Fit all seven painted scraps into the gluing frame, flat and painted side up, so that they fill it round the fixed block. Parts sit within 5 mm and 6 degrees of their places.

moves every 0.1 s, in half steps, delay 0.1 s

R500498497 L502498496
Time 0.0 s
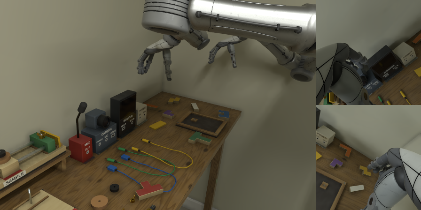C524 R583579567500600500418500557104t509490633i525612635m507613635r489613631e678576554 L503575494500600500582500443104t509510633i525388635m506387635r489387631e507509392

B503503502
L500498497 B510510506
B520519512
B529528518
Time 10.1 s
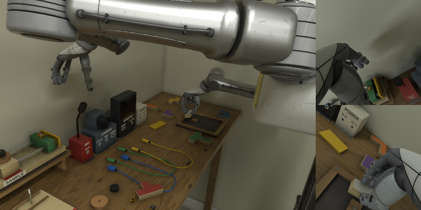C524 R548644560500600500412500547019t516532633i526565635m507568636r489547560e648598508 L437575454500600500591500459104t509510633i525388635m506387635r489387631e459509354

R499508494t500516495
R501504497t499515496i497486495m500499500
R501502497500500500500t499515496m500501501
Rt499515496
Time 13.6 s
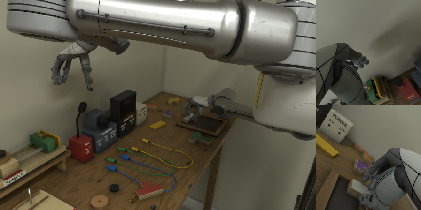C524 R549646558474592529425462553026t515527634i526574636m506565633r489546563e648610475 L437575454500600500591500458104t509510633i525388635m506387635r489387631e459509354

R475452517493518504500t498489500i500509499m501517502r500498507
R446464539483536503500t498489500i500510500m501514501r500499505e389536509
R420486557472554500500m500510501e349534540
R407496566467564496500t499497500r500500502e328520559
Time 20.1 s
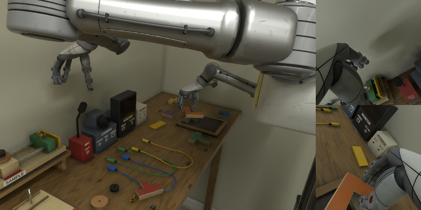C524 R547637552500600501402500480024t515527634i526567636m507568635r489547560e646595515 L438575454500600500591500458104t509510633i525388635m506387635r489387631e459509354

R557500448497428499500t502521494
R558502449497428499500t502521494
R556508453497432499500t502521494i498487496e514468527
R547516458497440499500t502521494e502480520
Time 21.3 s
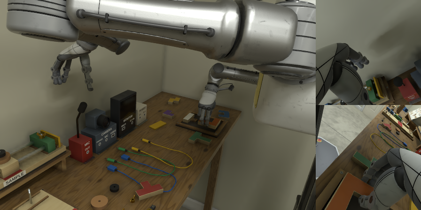C524 R566644535500600500452500412024t515527634i527567636m507568635r489547560e654584522 L438575454500600500591500458104t509510633i525388635m506387635r489387631e459509354

Rt503521494
R502500499499500498500t503521494
R502504499t503521494
R500508500499502498500t503521494
R499510498t503521494
R499510498499502498500t503521494
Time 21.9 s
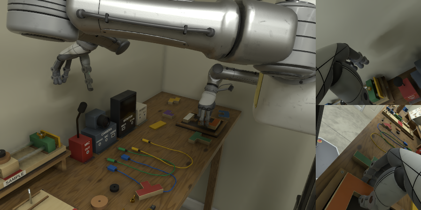C524 R566645535501600499451500413024t515527634i527567636m507568635r489547560e653584523 L437575454500600500591500459104t509510633i525388635m506387635r489387631e459509354

R501508497499502498500
R502508499
R502508499502502499500
R501506497
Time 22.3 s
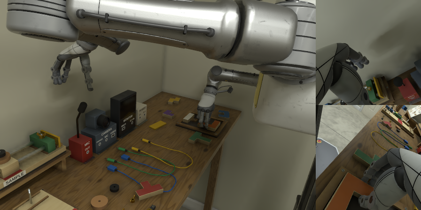C524 R566648535502600499450500413024t515527634i527567636m507568635r489547560e652585522 L437575454500600500591500458104t509510633i525388635m506387635r489387631e459509354

R500504493500500500500
R502504492
hold
hold
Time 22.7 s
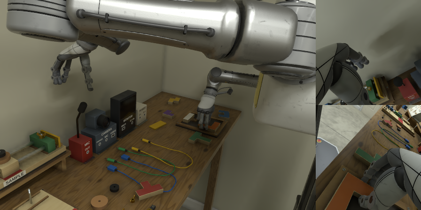C524 R566649535502600499450500413024t515527634i527567636m507568635r489547560e652585522 L437575454500600500591500458104t509510633i525388635m506387635r489387631e459509354

Rt503520495m500493498
Rt501510498i498494498m500497499
Rt500500499i500501500m499500500
Rt500499500m500501500
hold
Rt500500501i500501500m500501500
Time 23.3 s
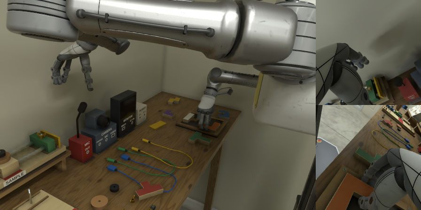C524 R566649534502600499450500413028t514525634i527568636m507569635r489547560e652585522 L437575454500600500591500458104t509510633i525388635m506387635r489387631e459509353

R502496499t500499500i500502500m500502500
R502490499t499496500i500506500m500506500r500499501
R502480499t499493499i499511499m500510500r500498505
R505462504500506500500t499491499i499513499m500512500r500499506
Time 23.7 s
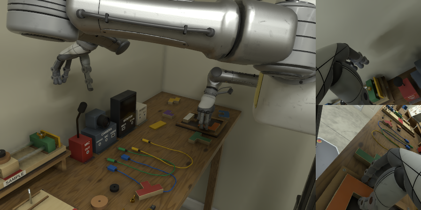C524 R567647535502600499450500413037t514521634i527574636m507575635r489546562e652585522 L437575454500600500591500458104t509510633i525388635m506387635r489387631e459509354

R514450515500516500500t498490500i499513500m500512500r500499506
R533462536502536503500t498490500i500512500m500512500r500499506
R550482554503554505500t498489500i500511500m500511500e555496459
R558494563502562503500t498489500i500511500m500511500r500499503e551504449
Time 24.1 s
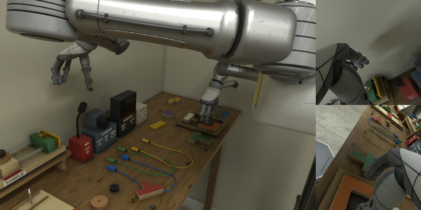C524 R573640542500600499430500428065t512509634i526590636m507590635r489544570e662581518 L437575454500600500591500458104t509510633i525388635m506387635r489387631e459509354

R560498567503564501500t498489500i500511500m500511500e542504452
R558500568502564499500i500508500m500509500
R556500567502566499500t500497500
R556500567502566499500t500501500
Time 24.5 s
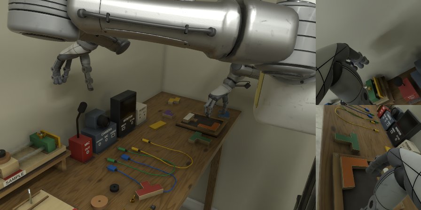C524 R585640557500600499405500469087t510498634i526601636m507601635r489544571e670582508 L438575454500600500591500459104t509510633i525388635m506387635r489387631e459509354

R556502564502564499500
R552512557502556499500
R545522548502546499500t500501500
R532526535502534499500
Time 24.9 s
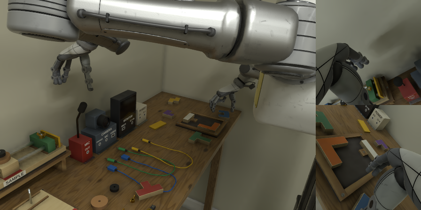C524 R596642570500600499400500510086t510500634i526601636m507602635r489544571e672585501 L438575454500600500591500458104t509510633i525388635m506387635r489387631e459509354

R519522521502524499500
R508512509
R503502501502504499500
hold
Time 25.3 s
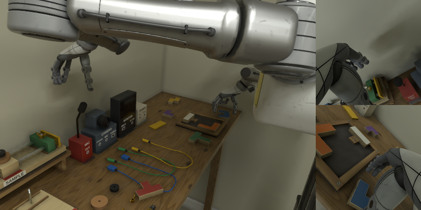C524 R598645574500600499402501521085t510500634i526601636m507602635r489544571e671587499 L437575454500600500591500458104t509510633i525388635m506387635r489387631e459509354

R502498496
Rt500501500i500499500m500498500
R501504497t501504500i500496500m500495500
R501508497
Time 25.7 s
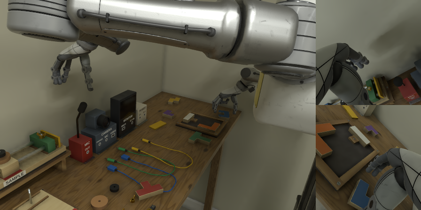C524 R598646573501600500402501521082t511502634i526600636m507600635r489544571e671587499 L438575454500600500591500458104t509510633i525388635m506387635r489387631e459509354

R501510497t501504500i500496500m500495500
R501512497t501504500i500496500m500495500e491512496
R501516497t501504500i500496500m500495500
R501520497t501504500i500496500m500495500
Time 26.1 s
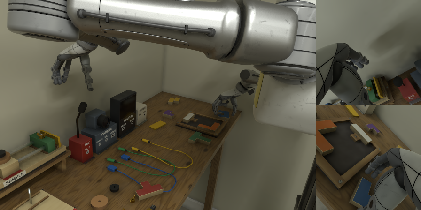C524 R598649573501600500402501521071t511507634i526595636m507593635r489544571e670589498 L438575454500600500591500458104t509510633i525388635m506387635r489387631e459509354

R501518497t501504500i500496500m500495500
R501510497t501504500i500496500m500495500
R501502497t501504500i500496500m500495500
Rt501504500i500495500m500495500
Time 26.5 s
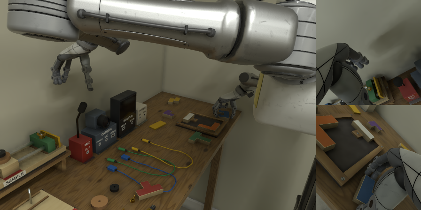C524 R598652573501600500402501521061t512511634i526590636m507588635r489544571e669590498 L437575454500600500591500458104t509510633i525388635m506387635r489387631e459509354

Rt501505500i500495500m500495500
Rt500499500i500495500m500499500
Rt500499500i500495500
Rt500503500i500499500m500498499
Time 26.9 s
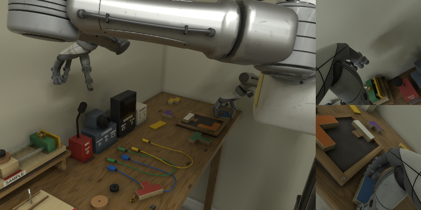C524 R598652573501600500402501521058t512511634i526585636m507586636r489544571e669590498 L437575454500600500591500458104t509510633i525388635m506387635r489387631e459509354

Rt501513499i499497499m500494498r500500498
Rt502522498i499493499m500491498r500500497
Rt502522497i499491499m500490498r500500497
Rt501522497i499489499m500489498r500500497
